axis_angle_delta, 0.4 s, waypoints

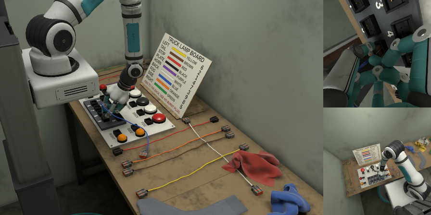R 277 185 65, -50 19 -85, 7 -96 -26, 15, tips 0 -20 152, 25 -8 108, -5 -6 133, -8 18 145, 20 7 93. Base. Camera -124 -1027 894, 41 73 -54, 87 -49 1

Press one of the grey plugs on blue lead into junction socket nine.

position: 0.0 0.1 0.1; rotation: 0.15 0.79 -0.59 0.3; gripper: 3.0; thumb: 0.0 -1.6 -0.1; index: 0.0 0.0 0.1; middle: 0.0 0.0 0.0; ring: -0.5 0.6 -0.1; little: -0.1 0.0 0.1
base: 0.0 0.0 0.0
